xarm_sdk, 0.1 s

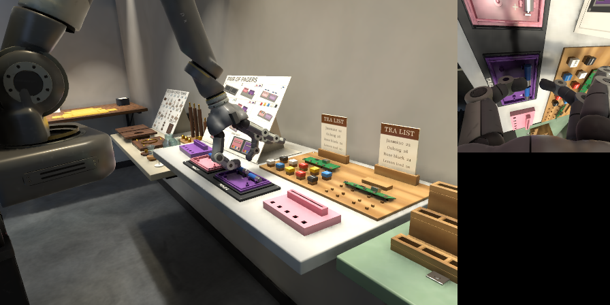R 526 -49 41, 24 -23 -94, 94 -18 28, 21, tips 0 -24 158, 30 120 161, 0 21 160, -30 121 160. Base. Camera -45 -681 327, 61 74 -29, 76 -65 -7
arm.set_servo_cartesian([526.1, -48.5, 41.1, 163.4, 10.1, 76.3])
arm.set_gripper_position(116)
arm.move_thumb(0.0, -23.5, 157.7)
arm.move_index(30.3, 119.9, 161.3)
arm.move_middle(0.0, 20.6, 160.4)
arm.move_ring(-30.3, 121.4, 159.9)
base.move(0.0, 0.0, 0.0)

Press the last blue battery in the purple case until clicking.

arm.set_servo_cartesian([534.2, -51.5, 29.0, 163.8, 9.7, 75.8])
arm.set_gripper_position(110)
arm.move_thumb(0.0, -22.5, 157.7)
arm.move_index(30.3, 125.0, 157.4)
arm.move_ring(-30.3, 125.0, 156.6)
